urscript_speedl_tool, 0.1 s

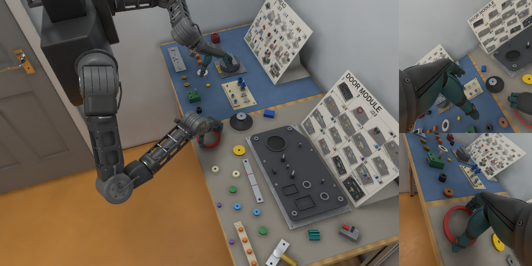R -43 1072 869, 0 100 0, 57 0 82, 96, tips 15 -12 123, 21 100 125, 4 100 125, -12 95 121. L 0 833 1005, 0 100 0, -96 0 -27, 96, tips 15 12 123, 21 -106 124, 4 -106 125, -13 -107 122. Base. Camera 1097, -6 77 64, 100 8 0

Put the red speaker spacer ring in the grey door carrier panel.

speedl(in_tool([-0.127, 0.052, -0.143, 0.00, 0.00, 0.00]), a=5) # right
rq_move(37) # right
set_thumb([0.000, 0.000, 0.000]) # right
set_index([0.000, 0.000, 0.000]) # right
set_middle([0.000, 0.000, 0.000]) # right
set_ring([0.000, 0.000, 0.000]) # right
speedl(in_tool([0.000, 0.000, 0.000, 0.00, 0.00, 0.00]), a=5) # left
rq_move(0) # left
set_thumb([0.000, 0.000, 0.000]) # left
set_index([0.000, 0.000, 0.000]) # left
set_middle([0.000, 0.000, 0.000]) # left
set_ring([0.000, 0.000, 0.000]) # left
set_base([0.000, 0.000, 0.00])
